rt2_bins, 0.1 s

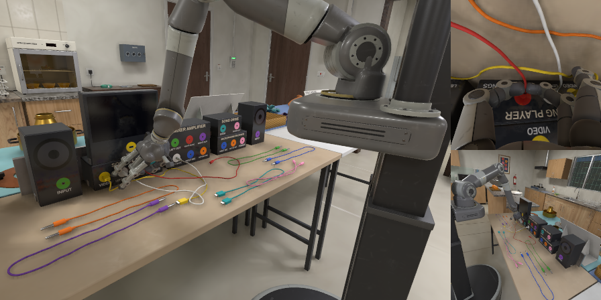R 693 115 35, 51 1 -86, 16 98 10, 0, tips 0 -13 156, 30 97 175, 0 9 158, -30 97 175. Base. Camera -7 718 437, 47 -82 -32, -86 -51 4

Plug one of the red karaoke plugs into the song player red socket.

0 129 127 128 128 128 128 255 128 128 128 128 128 128 128 128 128 128 128 128 128 128 128
